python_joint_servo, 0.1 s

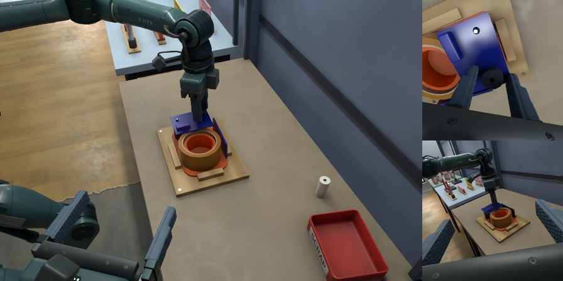R joints -14 43 47 120 -54 74 -48, 357 -328 257, 54 84 -7, 84 -54 1, 110. L joints 89 8 -90 60 -91 89 -162, 560 27 89, 0 -1 -100, 56 83 -1, 39. Torso joints 310. Base. Camera 391 -605 617, 21 69 -69, 95 -32 -3
right.servo_j([-0.252, 0.753, 0.820, 2.101, -0.947, 1.293, -0.844])
right.gripper.move(0.110)
left.servo_j([1.553, 0.144, -1.566, 1.053, -1.582, 1.556, -2.830])
left.gripper.move(0.039)
torso.move(0.310)
base.move(0.000, 0.000, 0.000)

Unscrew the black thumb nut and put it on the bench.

left.servo_j([1.553, 0.145, -1.565, 1.053, -1.582, 1.556, -2.839])
